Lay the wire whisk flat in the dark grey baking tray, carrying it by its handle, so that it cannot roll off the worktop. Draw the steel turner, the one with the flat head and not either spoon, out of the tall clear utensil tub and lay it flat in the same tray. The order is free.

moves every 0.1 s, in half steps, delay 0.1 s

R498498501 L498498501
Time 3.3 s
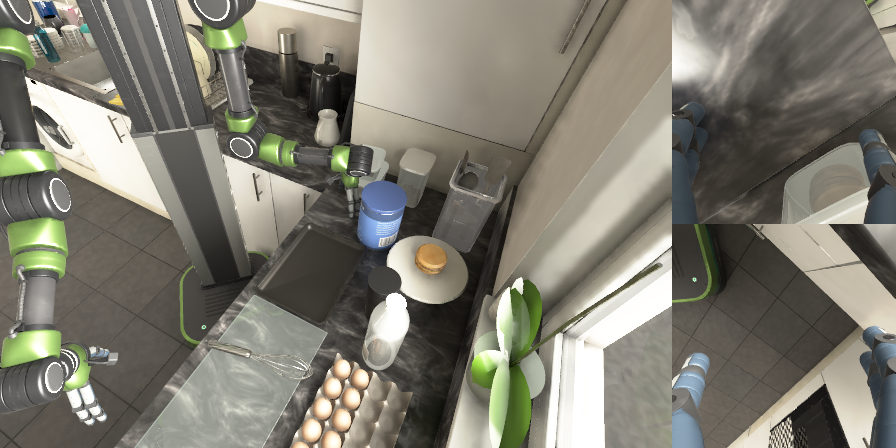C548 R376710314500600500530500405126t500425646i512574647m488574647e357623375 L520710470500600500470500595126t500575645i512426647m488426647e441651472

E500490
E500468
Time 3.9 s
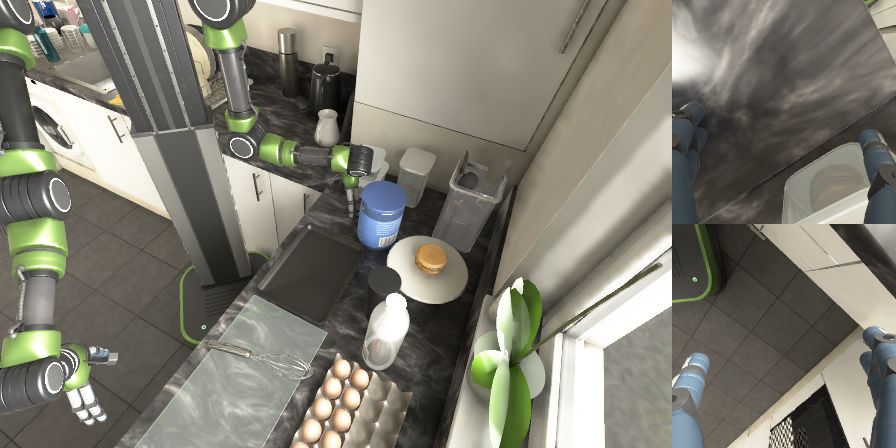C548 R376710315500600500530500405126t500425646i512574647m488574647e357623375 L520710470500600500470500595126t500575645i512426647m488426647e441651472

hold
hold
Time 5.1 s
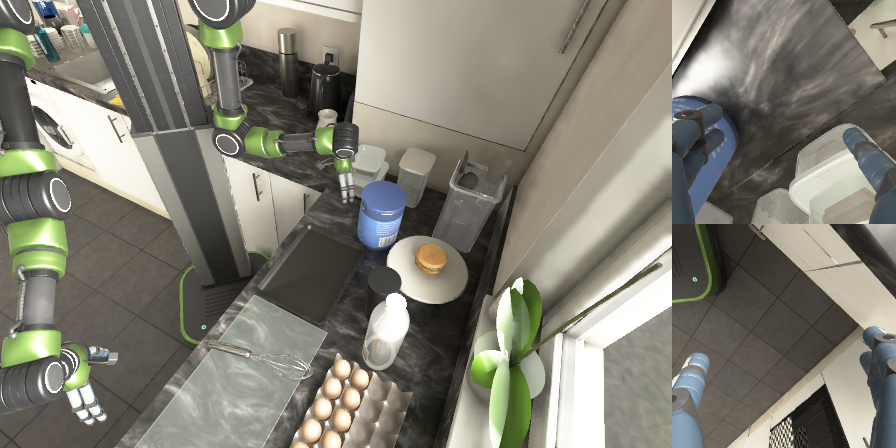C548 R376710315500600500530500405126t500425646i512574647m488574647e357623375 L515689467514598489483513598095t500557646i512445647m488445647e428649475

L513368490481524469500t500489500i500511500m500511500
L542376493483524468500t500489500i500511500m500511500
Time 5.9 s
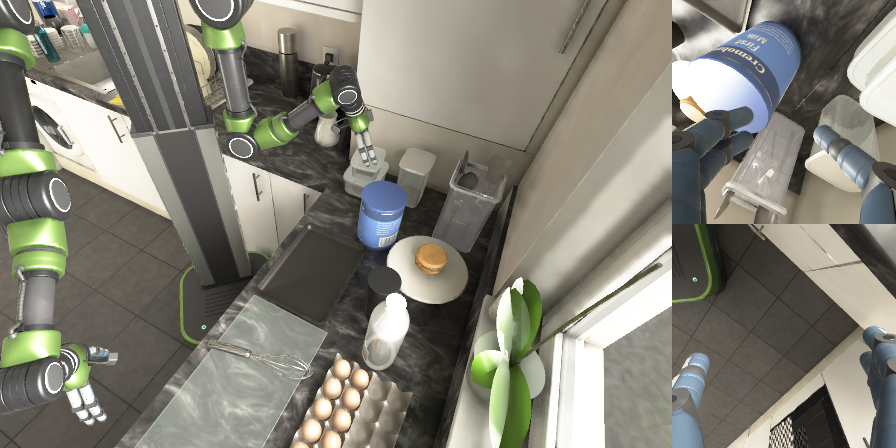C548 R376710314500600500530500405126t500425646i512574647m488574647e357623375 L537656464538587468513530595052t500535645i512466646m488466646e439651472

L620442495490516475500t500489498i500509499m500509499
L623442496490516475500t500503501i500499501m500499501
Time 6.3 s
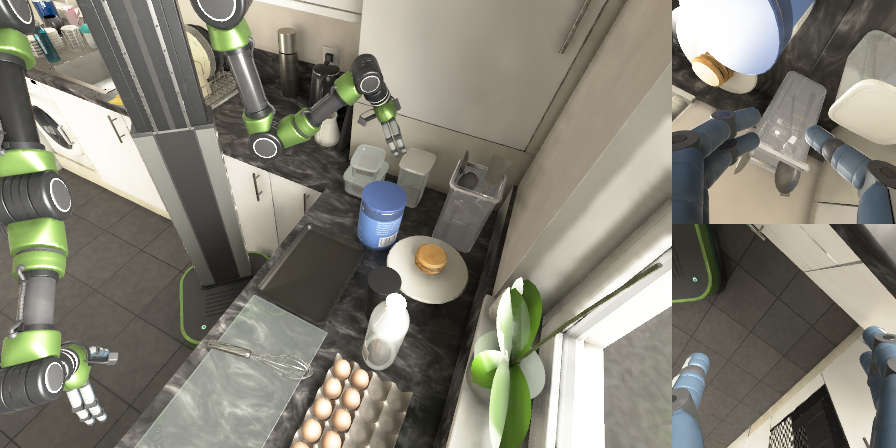C548 R376710315500600500530500405126t500425646i512574647m488574647e357623375 L560645462547577458528532590042t500530645i512470646m488470646e460649471

L623448496490516475500
L625450495490516475500
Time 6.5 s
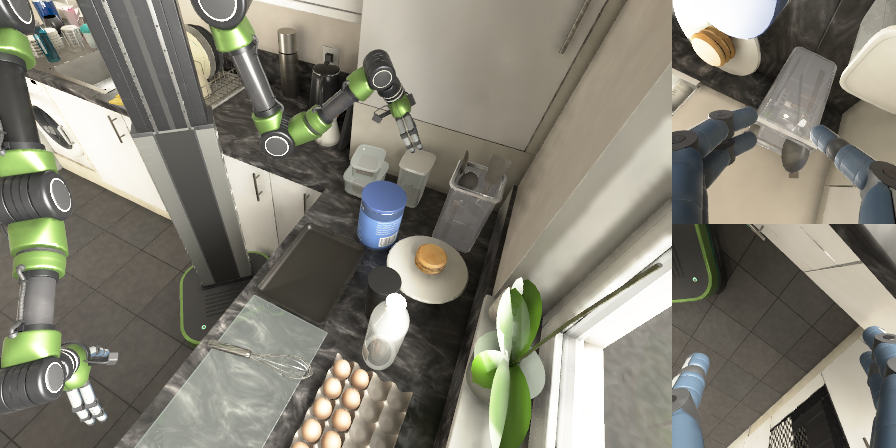C548 R376710315500600500530500405126t500425646i512574647m488574647e357623375 L571641462550573453534533588046t500532645i512469647m488469647e468647472

L626452496490516475500
L628458495492516476500
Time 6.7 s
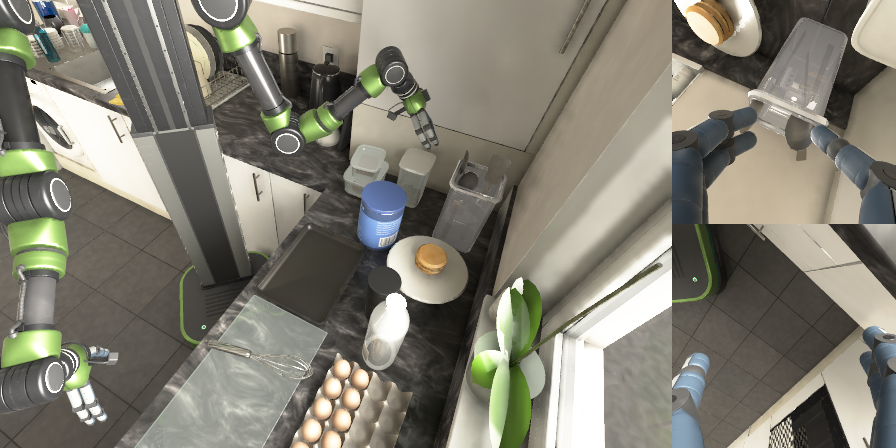C548 R376710315500600500530500405126t500425646i512574647m488574647e357623375 L579638461552569450539532586046t500532645i512469647m488469647e472646472

L628466495493514475500
L626484493493514475500
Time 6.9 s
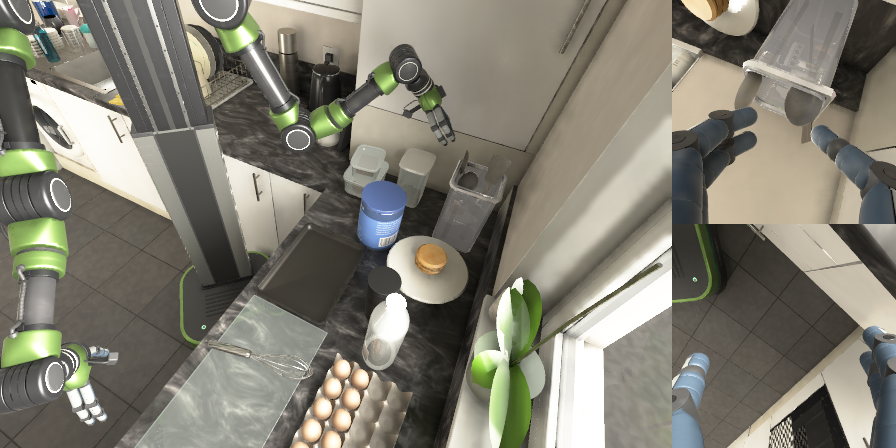C548 R376710315500600500530500405126t500425646i512574647m488574647e357623375 L590635461554565446546532583046t500532645i512469647m488469647e479643473

L619504494493514475500
L596522494495512481500
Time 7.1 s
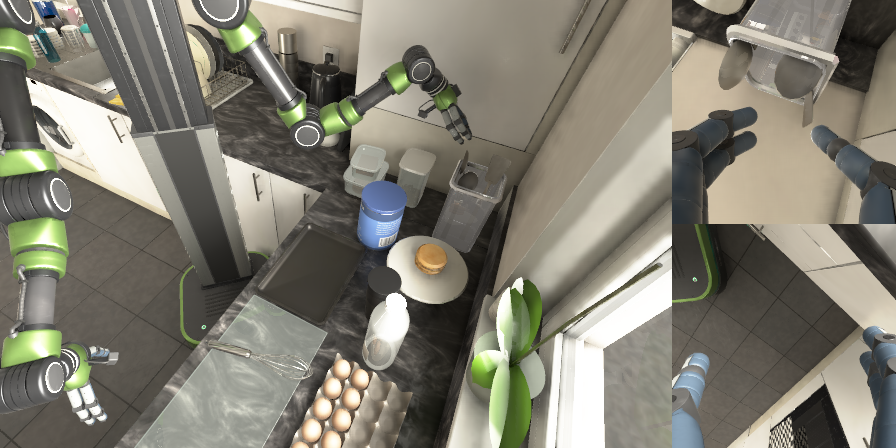C548 R376710315500600500530500405126t500425646i512574647m488574647e357623375 L604634460556559441553529580046t500532645i512469647m488469647e488638474

L569532495496508485500
L538526496
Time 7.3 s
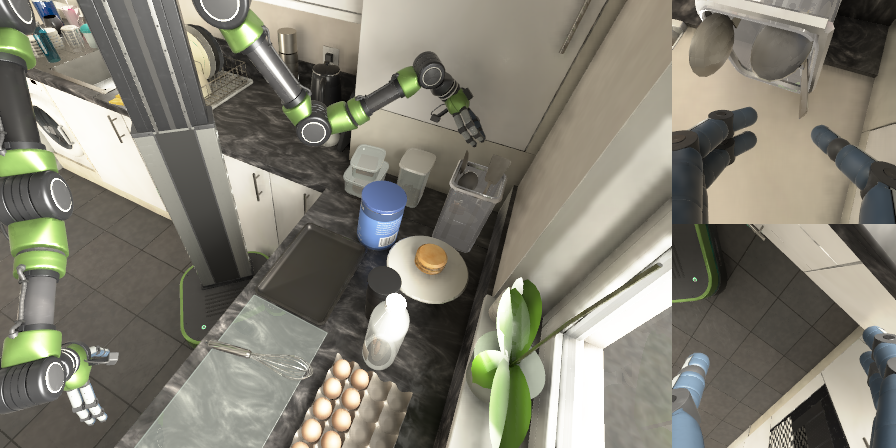C548 R376710315500600500530500405126t500425646i512574647m488574647e357623375 L610635459556556439556528578046t500532645i512469647m488469647e490637475

L514518499
hold
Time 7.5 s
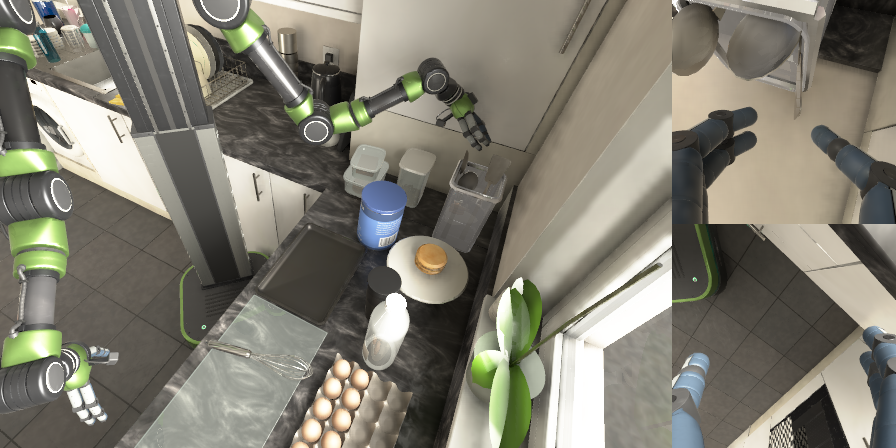C548 R376710315500600500530500405126t500425646i512574647m488574647e357623375 L613638459557554438557527577046t500532645i512469647m488469647e491636475

hold
hold
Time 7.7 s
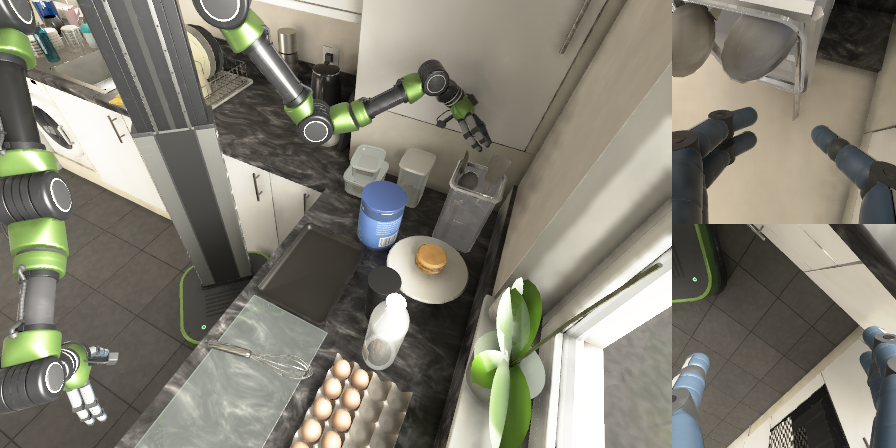C548 R376710315500600500530500405126t500425646i512574647m488574647e357623375 L613638459557554438557527577046t500532645i512469647m488469647e491637475

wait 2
L497498502
L495496504
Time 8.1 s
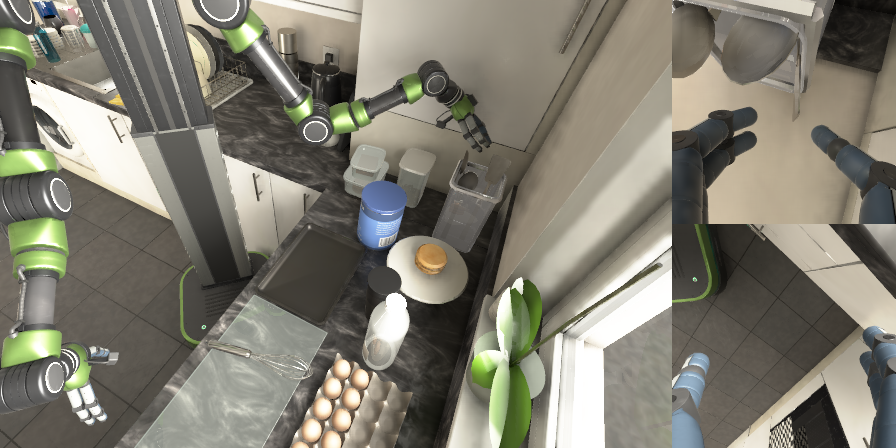C548 R376710315500600500530500405126t500425646i512574647m488574647e357623375 L613638459557554439557527577046t500532645i512469647m488469647e491637475

hold
hold
hold
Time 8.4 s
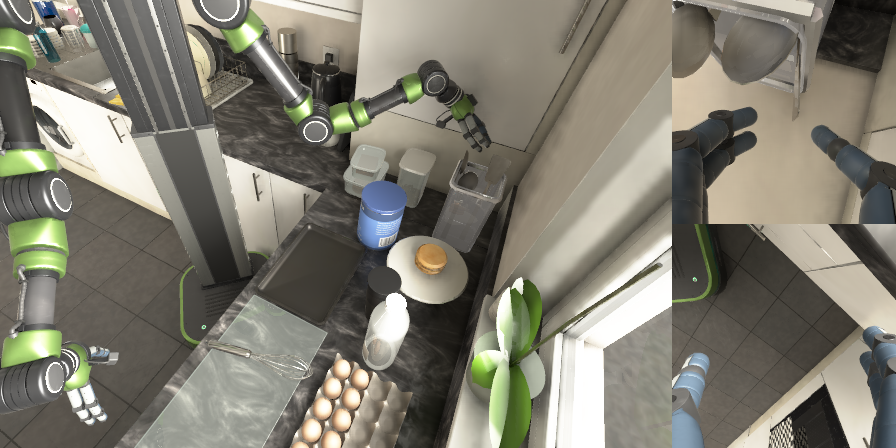C548 R376710315500600500530500405126t500425646i512574647m488574647e357623375 L613638459558554439557527577046t500532645i512469647m488469647e491637475

hold
L512508496498502501500t500496500i500505500m500505500
L527522489498504504500
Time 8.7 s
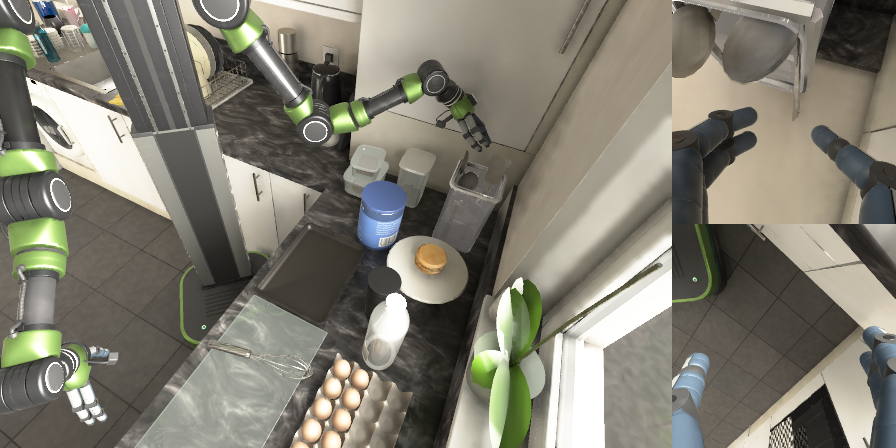C548 R376710315500600500530500405126t500425646i512574647m488574647e357623375 L613638459557554439557527577046t500532645i512469647m488469647e491636475

L538536478498506504500t500496500i500505500m500505500
L541546471t500496500i500505500m500505500
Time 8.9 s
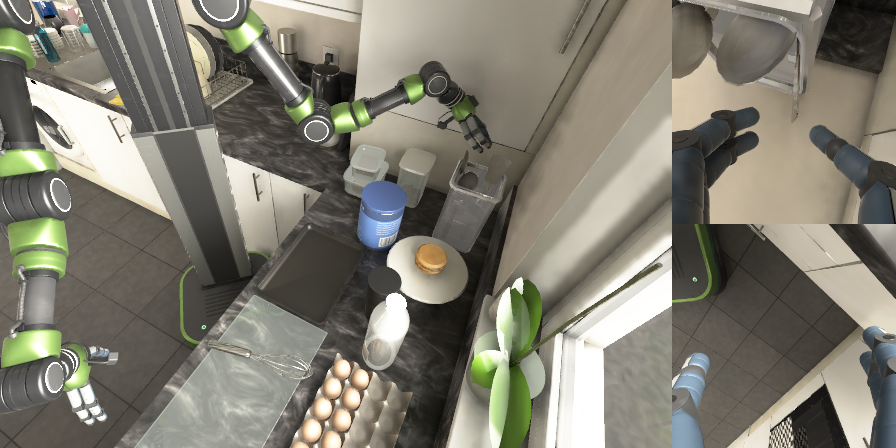C548 R376710315500600500530500405126t500425646i512574647m488574647e357623375 L615640458556554438558528577040t500530645i512472647m488472647e493636475

L536548467t500496500i500505500m500505500
L528542468t500496500i500505500m500505500
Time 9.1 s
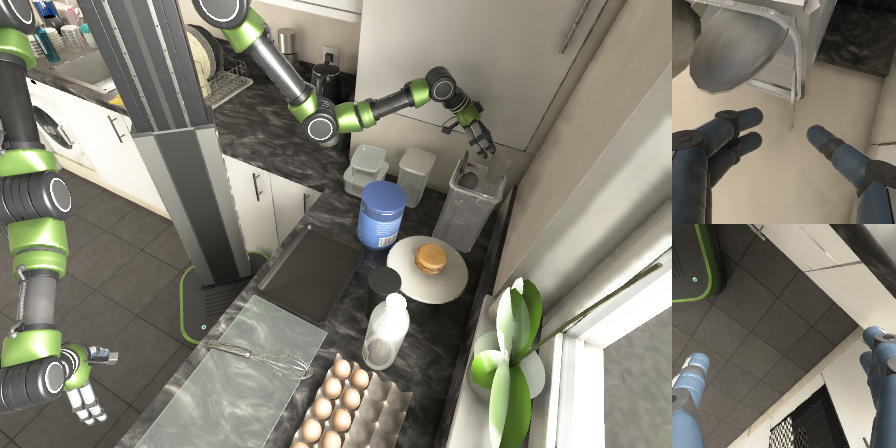C548 R376710315500600500530500405126t500425646i512574647m488574647e357623375 L619643456555555436559529576036t500528645i512475647m488475647e495634474

L516528478t500496500i500505500m500505500
Lt500496500i500505500m500505500
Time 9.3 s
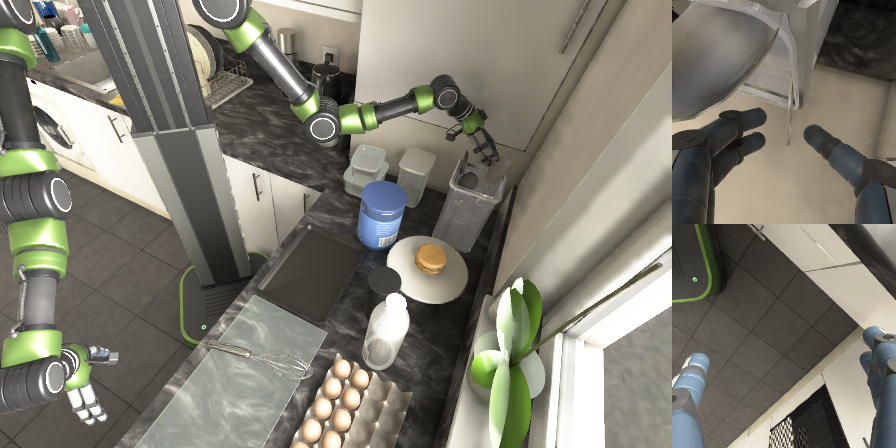C548 R376710315500600500530500405126t500425646i512574647m488574647e357623375 L622648452554555436559529575029t500525645i512478646m488478646e497633473

Lt500496500i500505500m500505500
Lt500496500i500505500m500505500
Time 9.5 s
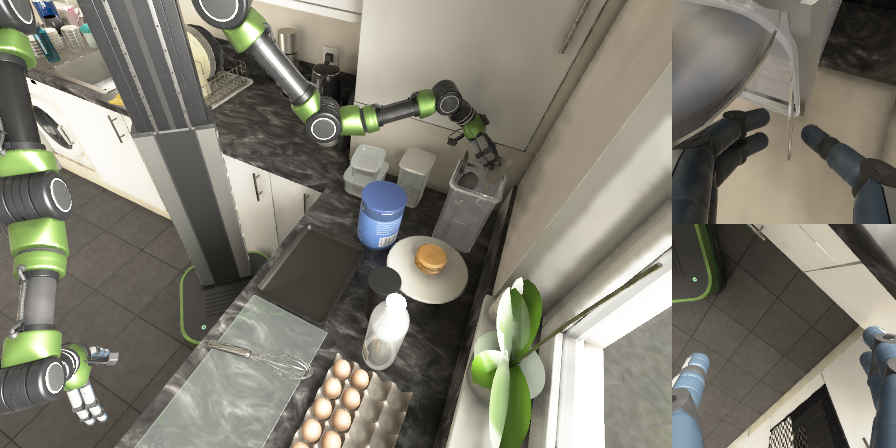C548 R376710314500600500530500405126t500425646i512574647m488574647e357623375 L623649451554555436559529575025t500523645i512480647m488480647e497633473

Lt500496500i500505500m500505500
Lt500496500i500505500m500505500
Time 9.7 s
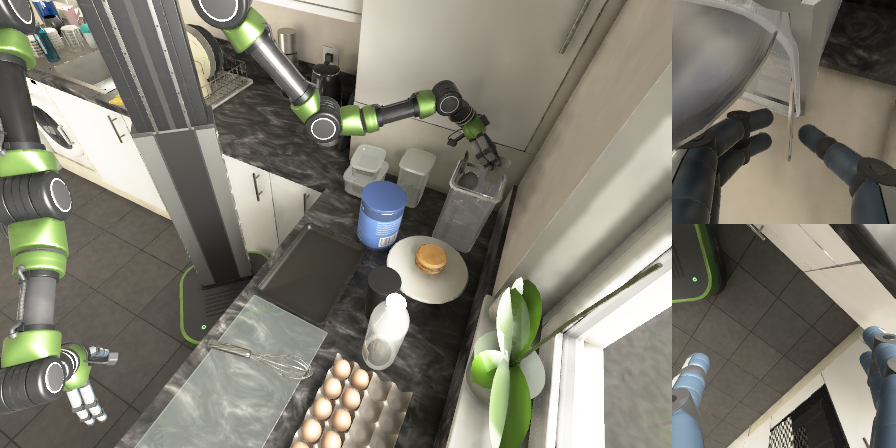C548 R376710315500600500530500405126t500425646i512574647m488574647e357623375 L623649451555555436559529576019t500520645i512484647m488484647e497633473

L498498501t500496500i500505500m500505500
Lt500496500i500505500m500505500
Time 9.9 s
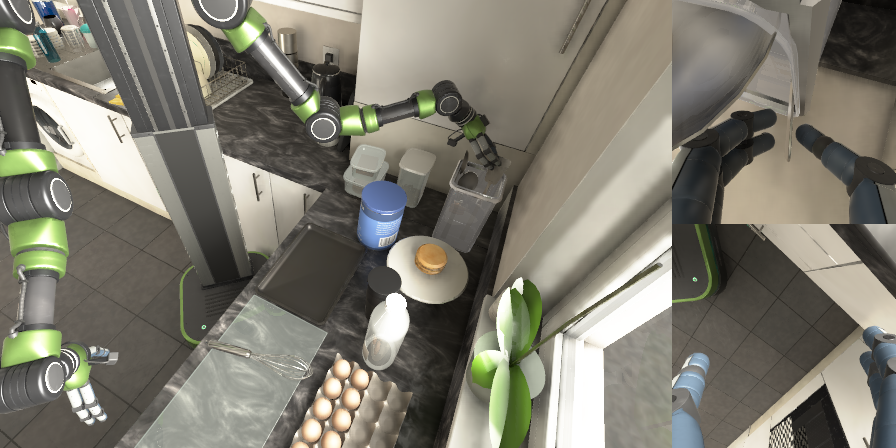C548 R376710315500600500530500405126t500425646i512574647m488574647e357623375 L623650451555555437559529576015t500518645i512486647m488486647e497633473

Lt500496500i500505500m500505500
Lt500496500i500505500m500505500
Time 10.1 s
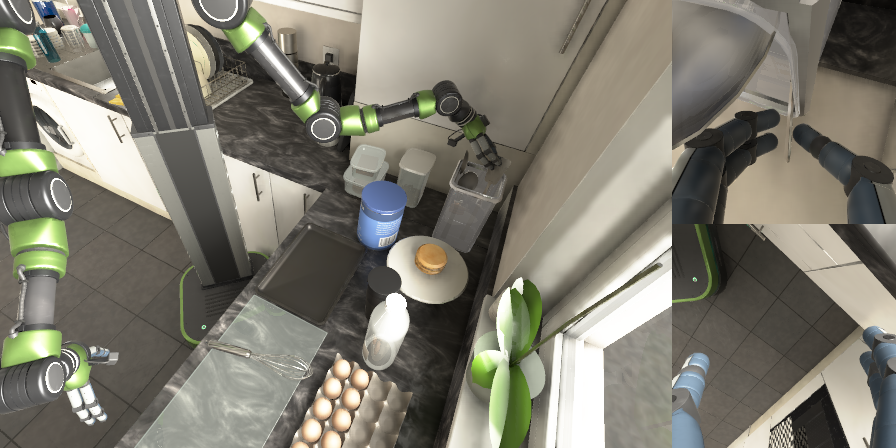C548 R376710315500600500530500405126t500425646i512574647m488574647e357623375 L623650451555555437559529576009t500515645i512489647m488489647e497633473

Lt500496500i500505500m500505500
Lt500496500i500505500m500505500
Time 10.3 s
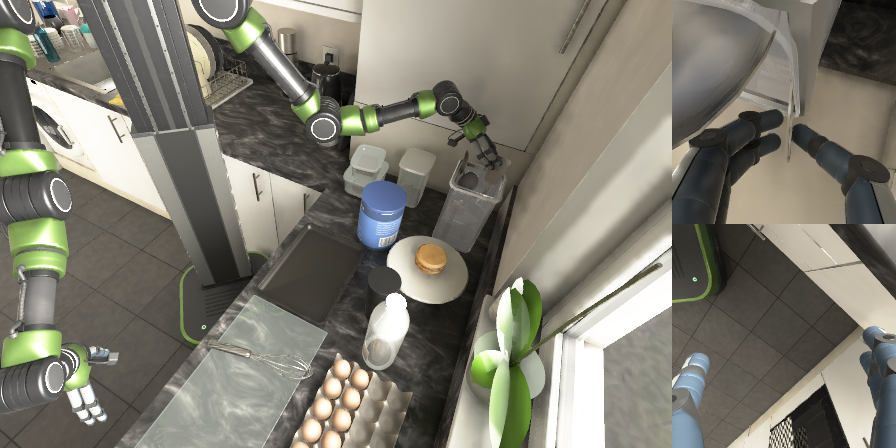C548 R376710315500600500530500405126t500425646i512574647m488574647e357623375 L623650451555555437559529576005t500514645i512491647m488491647e497633473

Lt500496500i500503500m500503500
L497494502t500497499i500503499m500503499
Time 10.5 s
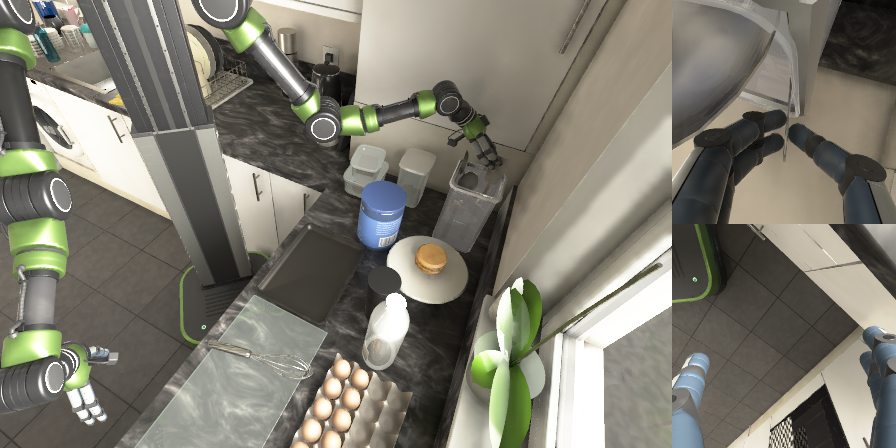C548 R376710315500600500530500405126t500425646i512574647m488574647e357623375 L623650451555555437559529576001t500512645i512494647m488494647e497633473

L496482501t500488494i500510495m500510495
L496464501t500479488i500518490m500517490
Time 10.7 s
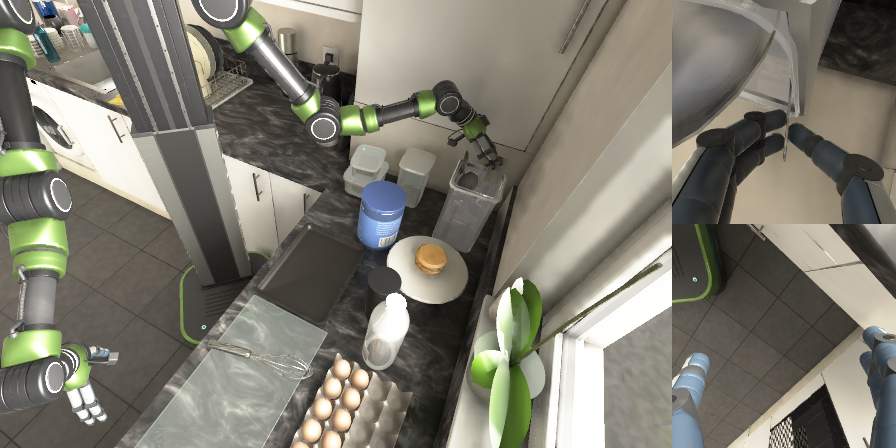C548 R376710315500600500530500405126t500425646i512574647m488574647e357623375 L623650451555555437559529576000t500511646i512494647m488495647e497633473

L494442499t500477486i500520489m500519489
L492420499m500520489
